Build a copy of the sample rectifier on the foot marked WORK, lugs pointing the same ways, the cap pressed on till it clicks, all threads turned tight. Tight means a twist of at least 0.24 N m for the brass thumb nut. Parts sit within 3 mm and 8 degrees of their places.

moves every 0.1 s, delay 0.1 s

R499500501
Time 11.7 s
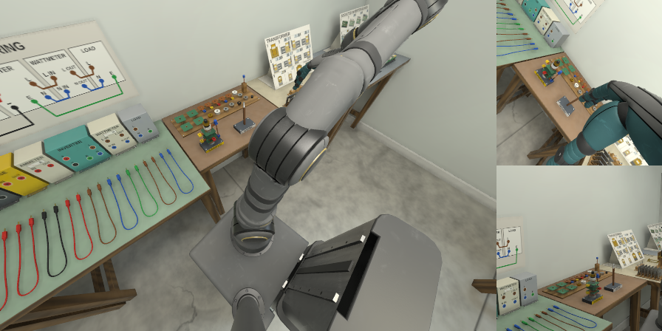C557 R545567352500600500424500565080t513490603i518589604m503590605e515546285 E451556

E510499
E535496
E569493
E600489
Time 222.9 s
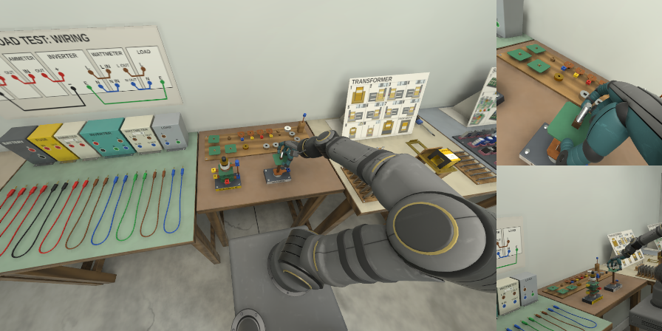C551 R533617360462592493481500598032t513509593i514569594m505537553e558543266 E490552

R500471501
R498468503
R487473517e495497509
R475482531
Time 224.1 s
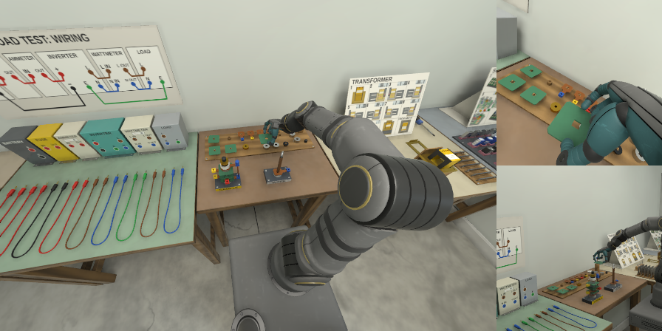C551 R517607378461592492481500598032t513509593i514569594m505537553e548541284 E490552

R471515531
R464518538
R457523544
R454526546
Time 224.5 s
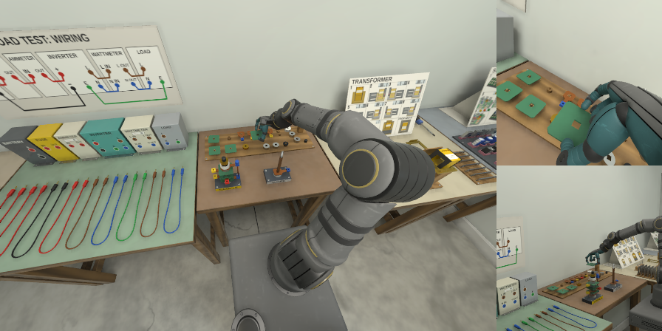C551 R507612389461592493481500598032t513509593i514569594m505537553e551546298 E490552

R452528546t501506499i499495499
R452529545
R453531543
R454534541
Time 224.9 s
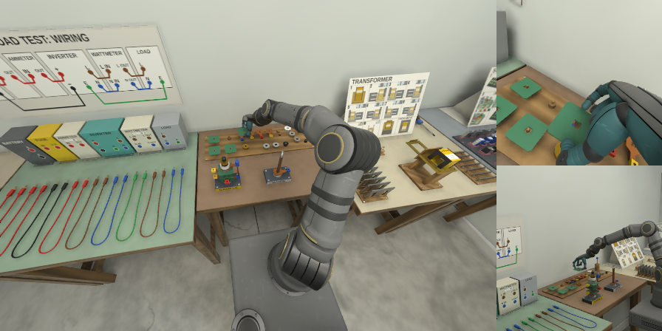C551 R492621404461592492481500598032t514509593i512570594m505537553e545556315 E490552

R458535537
R463535532
R472533524
R482529516
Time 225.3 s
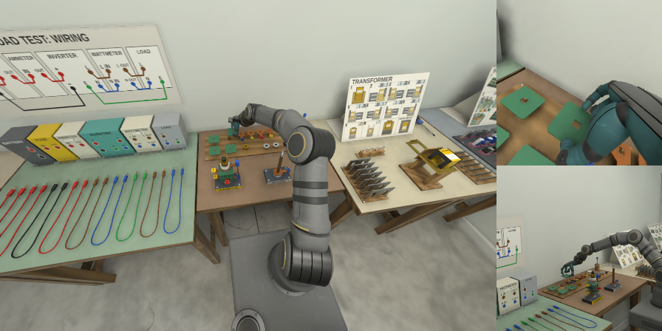C551 R479633416461592492481500598032t514509593i512570594m505537553e535569327 E490552

R490521508
hold
R499504501500500500500
hold
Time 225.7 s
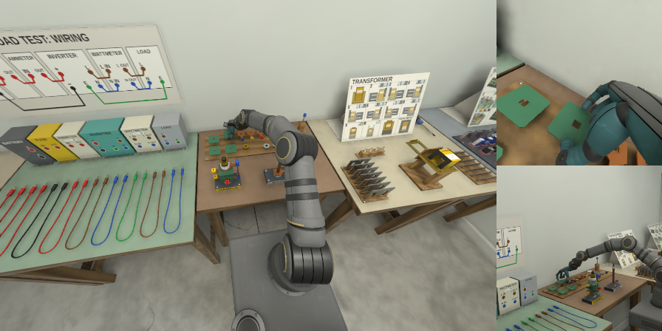C551 R475639419461592493481500598032t514509593i512570594m505537553e533573329 E490552

hold
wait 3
R501499499
hold
hold
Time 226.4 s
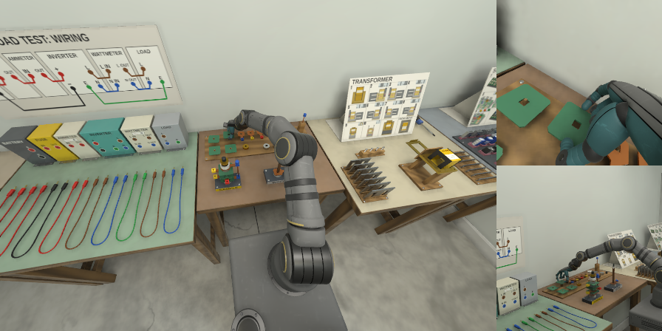C551 R475640419461592492481500598032t514509593i512570594m505537553e533573329 E490552

hold
R501503500t499506499i501494498
R501507500
R501511500
R501511500
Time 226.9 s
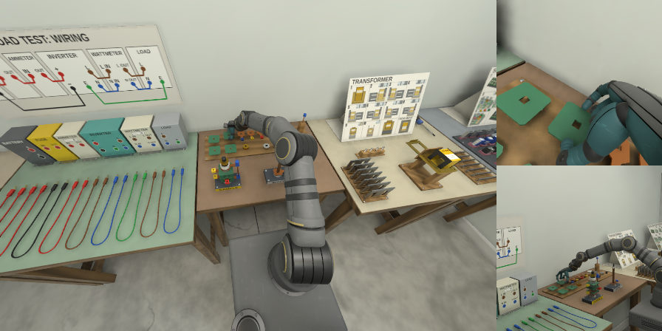C551 R475641418461592492481500598032t513509593i513570593m505537553e533574330 E490552

R500508500
hold
hold
hold
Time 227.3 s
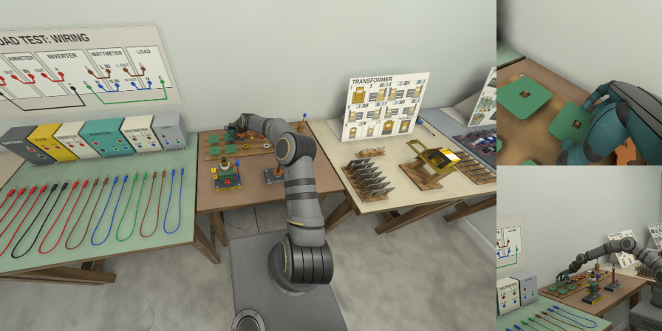C551 R475644418461592493481500598032t513509593i513570593m505537553e533575330 E490552

Rt500504499i501496499
Rt500501500i500499500
Rt500499501i500501501
Rt501498502i500502502
Rt500497503i500503503
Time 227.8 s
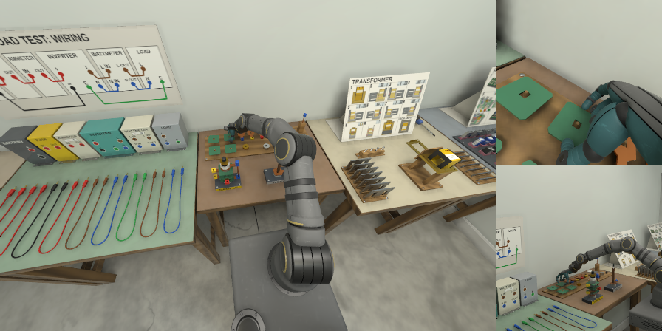C551 R475644418461592493481500598034t514508594i513571594m505537553e533575330 E490552

Rt500496504i500504504m500499503
Rm500499505
Rm500500505
Rm500500505
Rm500500505
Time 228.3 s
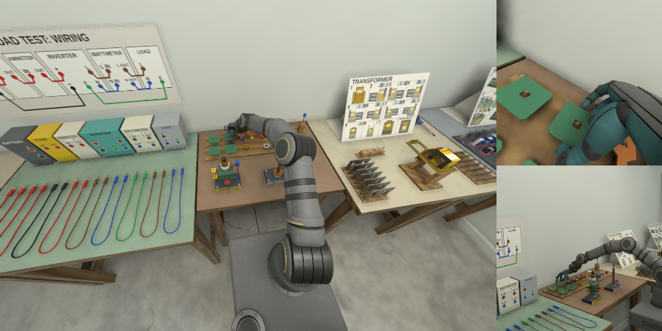C551 R475644418461592493481500598039t513504597i513575598m505537558e533575330 E490552

hold
hold
R501498500
R501489500
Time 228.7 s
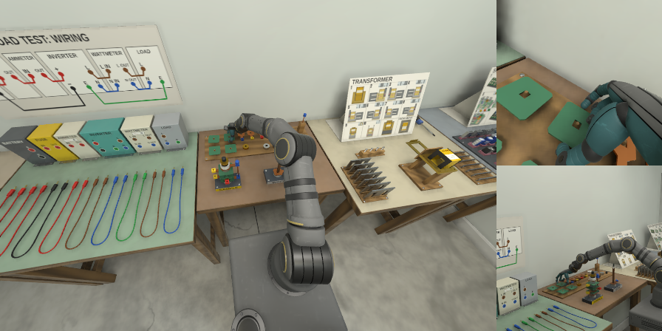C551 R475643418461592492481500598038t513504597i513575598m505536562e533574330 E490552

R501478500
R501472500
R500472500
R500480500
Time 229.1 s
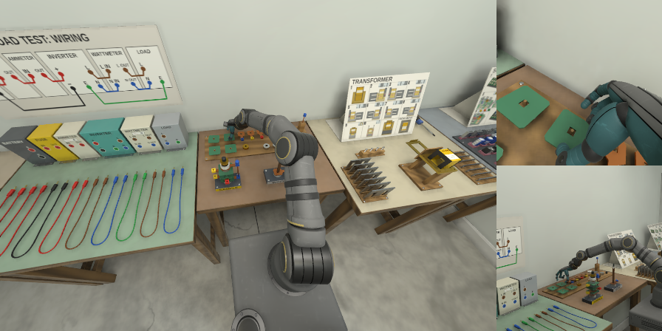C551 R475636419461592493481500598038t513504597i513575598m505536562e533571329 E490552

hold
hold
hold
hold
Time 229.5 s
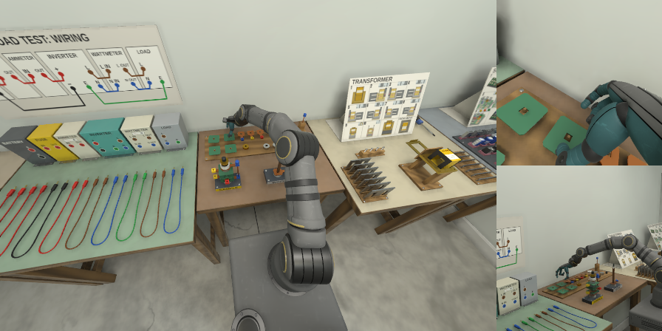C551 R475633419461592492481500598039t513504597i513575598m505536562e532571328 E490552

hold
Rt500498501i500502502
Rt500494505i500507506
Rt500489506i500509506
Rt499488504i500509504
Rt500491502
Rt500496500i501504500
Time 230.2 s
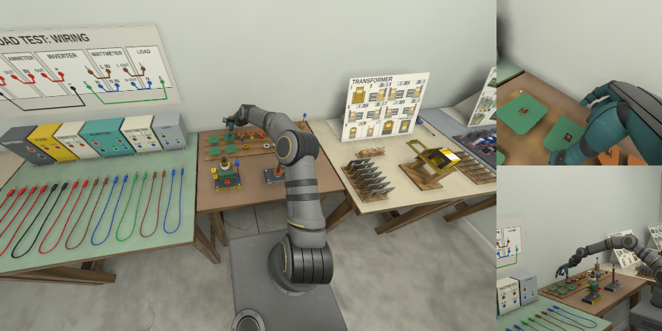C551 R475634419461592492481500598056t513493603i512586604m505536562e532571328 E490552

Rt500498500
hold
Ri500501500
hold
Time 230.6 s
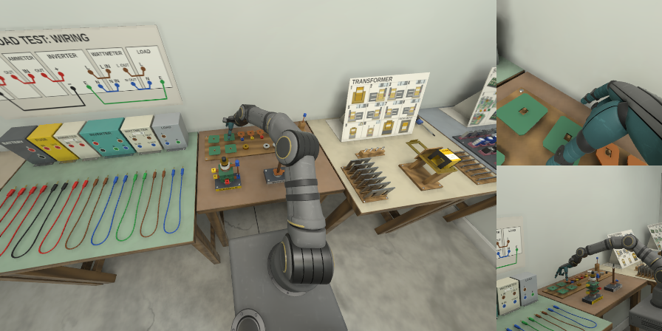C551 R475634419461592493481500598060t513489603i513589604m505536562e532571328 E490552

hold
R511493506500506500500t500503501i500492502
R523486513500514500500t500508501i500488501
R540479520500523500500t500511501i500489501
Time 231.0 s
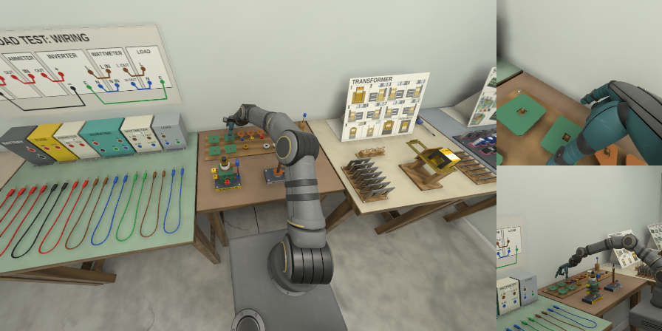C551 R478632420461592495487500599055t513492604i513582605m505536562e532570327 E490552

R551477521500530500500t500512501i500489500
R560479519500534500500t500512500i500489500
R564483515501536500500t500511500i500494500
R565490510501537500500t500504500i500495500
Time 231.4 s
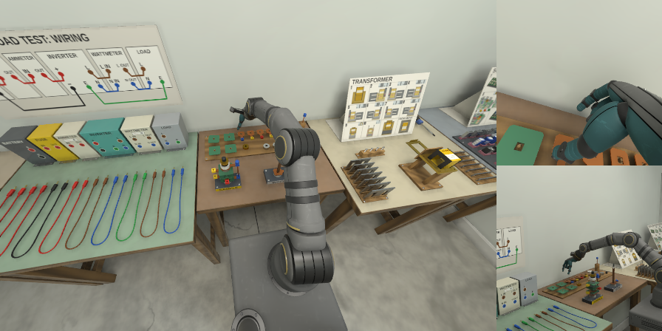C551 R495625427461592508522500598034t513506605i513570605m505536562e530564323 E490552

R565494506500538499500t500503500
R563500502500538499500t500502500
R563504499500538499500
R562508495500537500500t500499500e486501498
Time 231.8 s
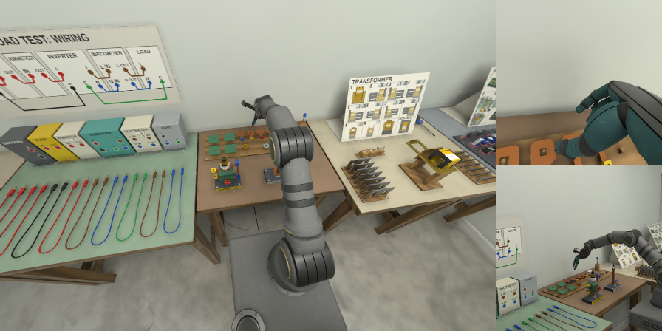C551 R517625429468592524561500580030t513510605i513568605m505536562e524562320 E490552

R561511493500537500500t500503500i500494500e488505501
R561515490500537499500t500501500i500499500e489508504
R561518488500538499500t500503500i500497500
R560519487500537499500t500501500i500502500
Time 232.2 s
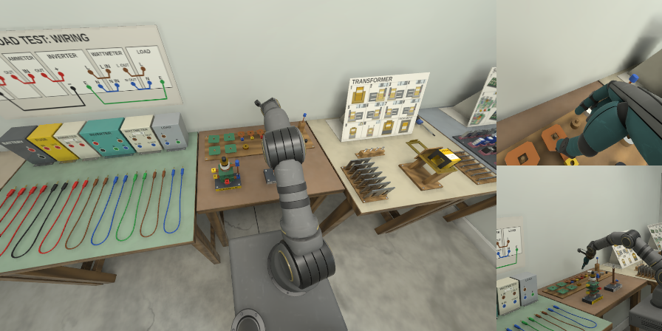C551 R537629427481592535588500548027t513511605i513565605m505536562e521563321 E490552

R559520486500536500500
R551518488500530500500
R541514490500523500500
R526508494500514499500
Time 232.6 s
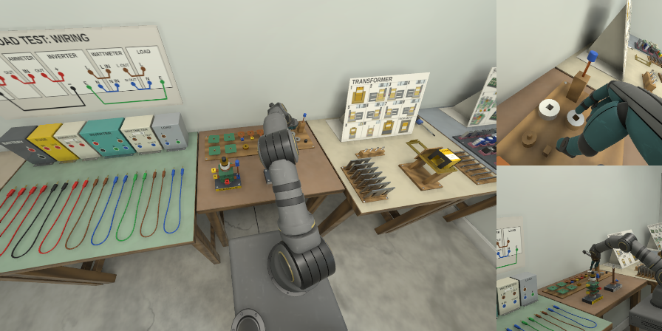C551 R555635423494592539599501514027t513512605i513566605m505536562e520569325 E490552

R513504497
hold
hold
hold
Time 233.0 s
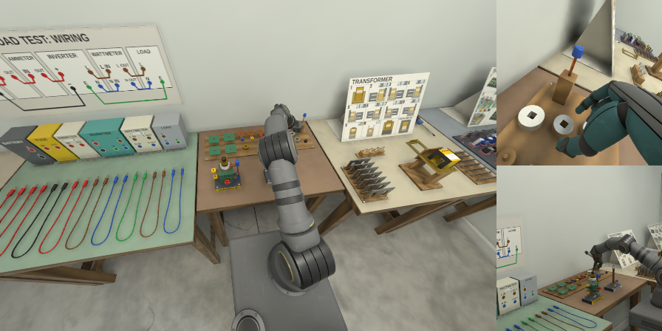C551 R558636422497592539600500508027t513512605i513567605m505536562e520570326 E490552

hold
R504505505
R507512509
R508519510
R505522506
R503517503
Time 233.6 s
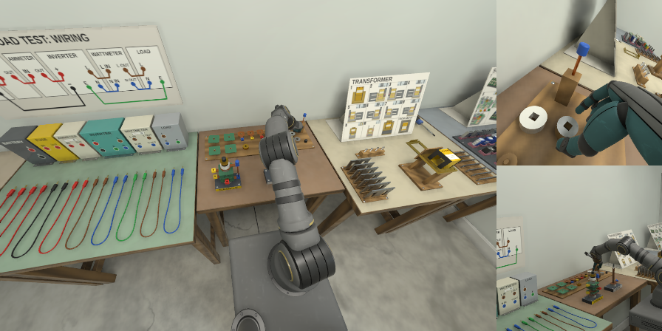C551 R560640425497592539600500508027t513512605i513567605m505536562e522575329 E490552

hold
R501503500
hold
hold
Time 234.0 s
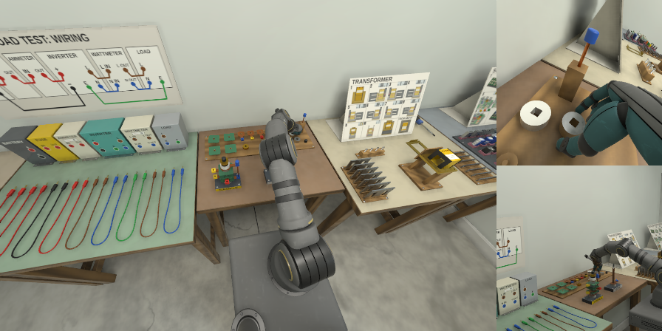C551 R560644425497592539600500508027t513512605i513567605m505536562e522576329 E490552

Rt500506500i500494500
Rt500511500i500489500
Rt500506500i500493500
Rt500506499i500495499
Rt500508498i500492498m500500497
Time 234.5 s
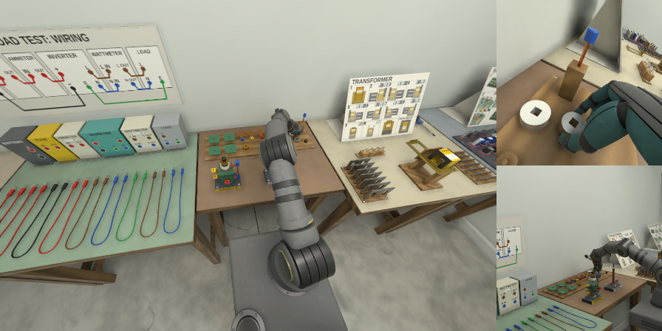C551 R560644425497592539600500508017t513518605i513560606m505536562e522576329 E490552

Rt501511497i501490497
hold
Rt501511498i502489498m500500497
hold
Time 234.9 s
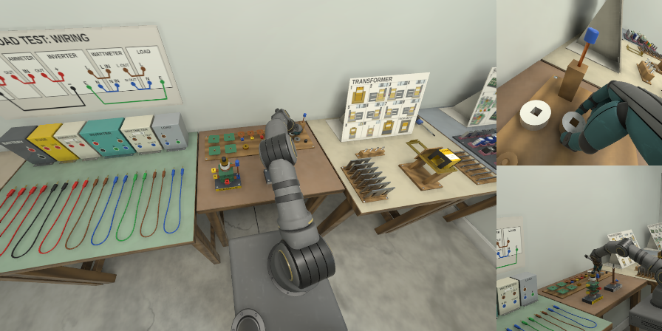C551 R560644425497592539600500508015t513520604i513559605m506536559e522576329 E490552

Rm500500497
Rm500500497
hold
R499494500500499500500
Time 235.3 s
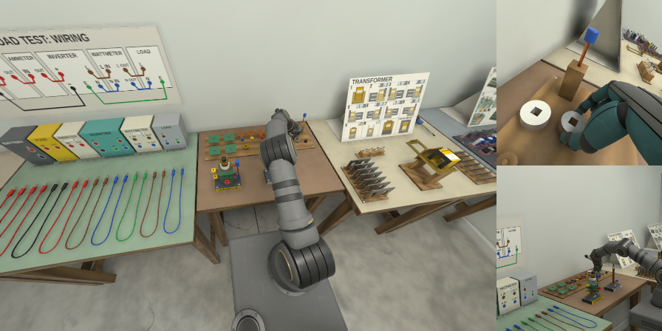C551 R560644425497592539600500508015t513520604i514559605m506537556e522576329 E490552

R497484501500498500500m500501498
R491470501500492500500
R483457501500485500500
R475448498500477500500
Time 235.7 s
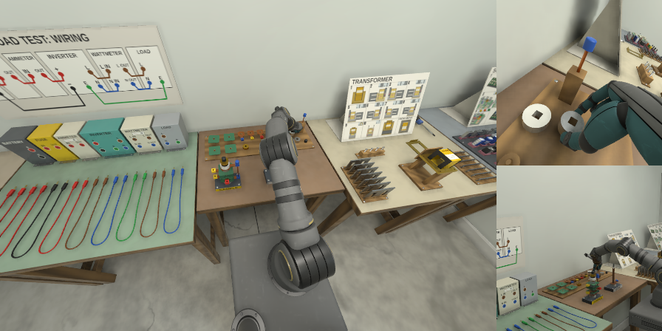C551 R559638425495592539599500512015t513520604i514559605m506537553e522571327 E490552

R469445494500471500500
R467446489500468500500
R467449484499466500500
R470453478499465500500
